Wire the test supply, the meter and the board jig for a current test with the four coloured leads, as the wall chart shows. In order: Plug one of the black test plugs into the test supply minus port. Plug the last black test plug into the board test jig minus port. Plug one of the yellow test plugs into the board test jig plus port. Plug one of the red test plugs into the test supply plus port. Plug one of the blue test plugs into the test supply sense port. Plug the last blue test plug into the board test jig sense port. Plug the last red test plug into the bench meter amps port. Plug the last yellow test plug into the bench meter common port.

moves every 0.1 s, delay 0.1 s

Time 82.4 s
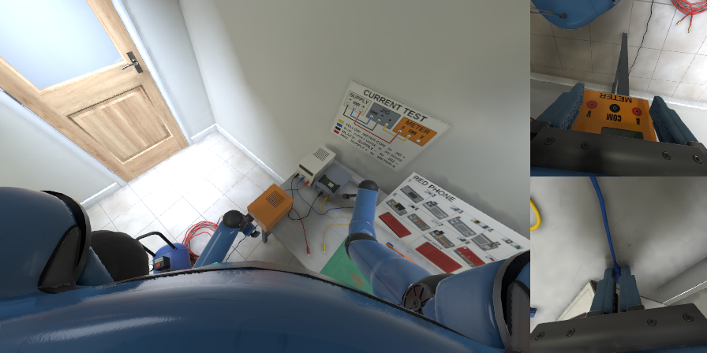C558 R628724337535593500501500600010e570646270 L480714312519597518430500572094e434650230

R469485470
R466484466
R466483466
R466484469500500500500
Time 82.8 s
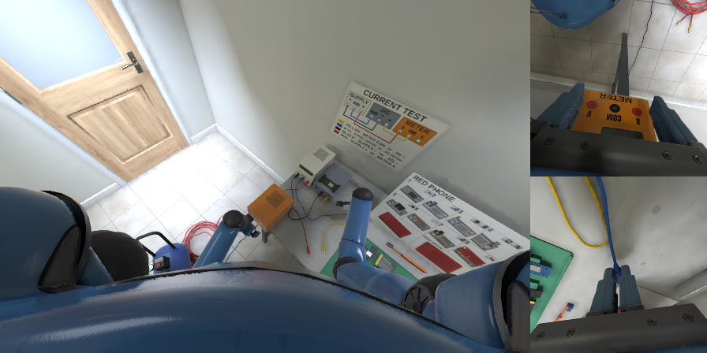C558 R616718326536593500501499600010e561651257 L480714312519597518430500572094e434650230

R466486475500499500500
R467491494499493500500
R467496514499487500500
R468499527500484500500
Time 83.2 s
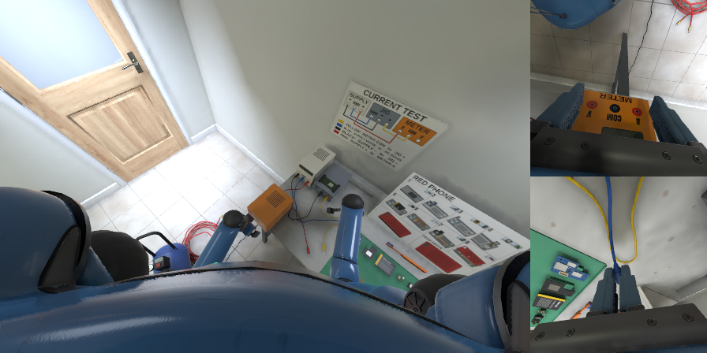C558 R601713320536593503494500600010e554653243 L480714312519597518430500572094e434650231

R468500533500483501500
R467500535500483501500
R467500534500483500500
R467499533500483500500
